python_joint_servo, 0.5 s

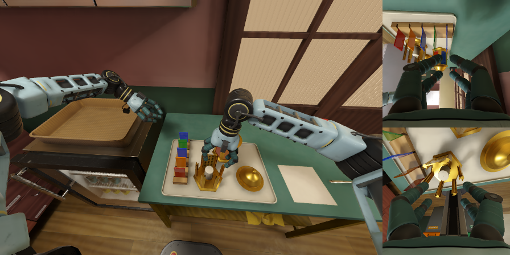R joints 82 35 -76 111 -87 96 -2, 401 -65 1006, -7 11 -99, -22 -97 -9, 61, tips 19 -39 131, 19 38 131, -19 38 131, -19 -38 131. L joints -66 139 46 66 -15 67 0, 581 204 1035, 3 -69 -72, 100 4 0, 12, tips 19 14 131, 19 -14 131, -19 -14 131, -19 14 131. Torso joints 705. Base. Camera 136 8 1409, 71 6 -70, 8 -100 0
right.servo_j([1.438, 0.614, -1.326, 1.944, -1.522, 1.675, -0.026])
right.gripper.move(0.061)
right.move_thumb(0.019, -0.039, 0.131)
right.move_index(0.019, 0.038, 0.131)
right.move_middle(-0.019, 0.038, 0.131)
right.move_ring(-0.019, -0.038, 0.131)
left.servo_j([-1.144, 2.418, 0.804, 1.157, -0.269, 1.177, 0.003])
left.gripper.move(0.012)
left.move_thumb(0.019, 0.014, 0.131)
left.move_index(0.019, -0.014, 0.131)
left.move_middle(-0.019, -0.014, 0.131)
left.move_ring(-0.019, 0.014, 0.131)
torso.move(0.705)
base.move(0.000, 0.000, 0.000)

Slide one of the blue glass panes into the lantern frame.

right.servo_j([1.356, 0.850, -1.225, 2.015, -1.385, 1.575, 0.181])
right.gripper.move(0.070)
right.move_thumb(0.019, -0.043, 0.131)
right.move_index(0.019, 0.044, 0.131)
right.move_middle(-0.019, 0.043, 0.131)
right.move_ring(-0.019, -0.043, 0.131)
left.move_index(0.019, -0.015, 0.131)
left.move_middle(-0.019, -0.015, 0.131)
left.move_ring(-0.019, 0.015, 0.131)
